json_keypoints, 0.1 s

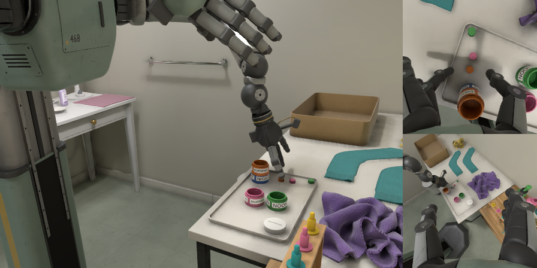R 499 -179 444, 50 56 -66, 68 -73 -10, 126, tips 0 -75 145, 23 74 147, 0 74 147, -23 74 147. L 579 217 49, 35 -1 -94, 0 -100 1, 62, tips 0 41 145, 23 -103 129, 0 -39 146, -23 -98 133. Camera 584 -709 473, -24 91 -33, 97 24 -4
{"right": {"points": [438.9, -246.2, 523.8, 449.1, -126.3, 451.3, 548.6, -232.3, 437.2], "thumb": [0.0, -75.3, 145.1], "index": [23.0, 73.6, 146.7], "middle": [0.0, 73.6, 146.7], "ring": [-23.0, 73.6, 146.7]}, "left": {"points": [537.0, 218.8, 160.8, 579.6, 176.3, 49.1, 579.3, 258.5, 48.0], "thumb": [0.0, 41.0, 145.1], "index": [23.0, -102.6, 129.0], "middle": [0.0, -38.9, 146.4], "ring": [-23.0, -98.1, 133.1]}}

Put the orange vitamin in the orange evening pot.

{"right": {"points": [438.8, -246.0, 523.6, 449.1, -126.1, 451.1, 548.6, -232.2, 437.1]}, "left": {"points": [535.7, 218.5, 153.0, 578.3, 183.1, 41.3, 578.1, 251.4, 40.4], "thumb": [0.0, 32.4, 145.1], "index": [23.0, -102.1, 129.3], "middle": [0.0, -30.3, 146.4], "ring": [-23.0, -101.5, 129.7]}}
